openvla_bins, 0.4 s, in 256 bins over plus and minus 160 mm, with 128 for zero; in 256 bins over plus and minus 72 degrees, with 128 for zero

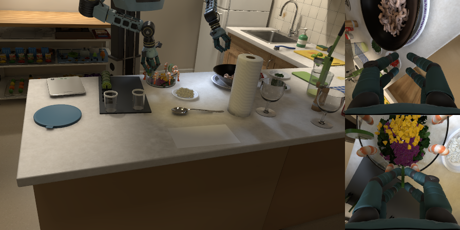R -117 -246 1612, 1 81 59, 77 37 -52, 2, tips 18 -8 131, 19 11 131, -19 10 130, -19 -9 131. L 329 -415 1879, 41 90 13, -71 23 66, 15, tips 19 16 131, 19 -15 131, -19 -16 131, -19 15 131. Base. Camera 1570, 9 -88 -47

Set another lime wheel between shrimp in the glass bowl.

128 132 130 128 128 128 0 128 128 128 128 128 128 128 128 128 128 128 128 128 128 128 128 128 128 33 128 128 128 128 128 128 128 128 128 128 128 128 128 128 128
